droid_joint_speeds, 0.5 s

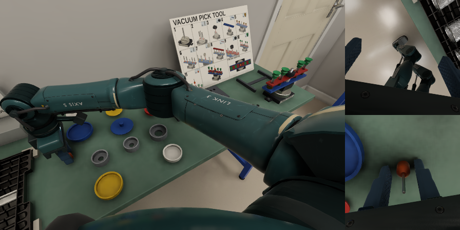R joints 78 -8 -87 57 -102 87 -26, 494 96 17, -1 1 -100, -100 -1 1, 33. L joints 90 107 -66 120 -78 111 -121, 252 479 217, 1 1 -100, 70 -71 0, 110. Torso joints 409. Base. Head -30 45. Camera 100 -41 459, 61 -35 -71, -50 -87 0

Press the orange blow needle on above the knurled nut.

[0.00, 0.01, 0.00, 0.01, 0.00, 0.00, 0.02, 1.00, 0.00, 0.00, 0.00, 0.00, 0.00, 0.00, 0.00, 0.00, 0.000, 0.000, 0.000, 0.000, 0.00, 0.00]
